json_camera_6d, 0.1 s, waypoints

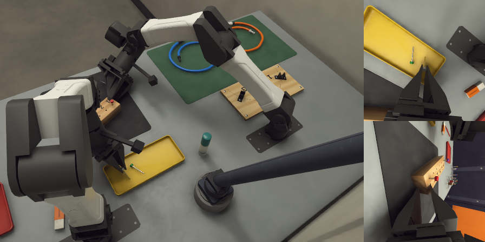R -215 -70 866, -57 82 -5, -22 -21 -95, 26. L -157 124 725, 17 71 69, -56 64 -52, 9. Camera 1523, 9 -56 -82
{"right": {"position": [-0.215, -0.070, 0.866], "rotation": [0.792, 0.533, -0.298, -0.216, -0.212, -0.953], "gripper": 0.026}, "left": {"position": [-0.157, 0.124, 0.725], "rotation": [0.810, 0.296, -0.506, -0.560, 0.644, -0.521], "gripper": 0.009}}

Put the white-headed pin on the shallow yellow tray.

{"right": {"position": [-0.215, -0.071, 0.867], "rotation": [0.792, 0.536, -0.293, -0.213, -0.208, -0.955], "gripper": 0.026}, "left": {"position": [-0.165, 0.125, 0.732], "rotation": [0.808, 0.321, -0.493, -0.569, 0.639, -0.517], "gripper": 0.005}}
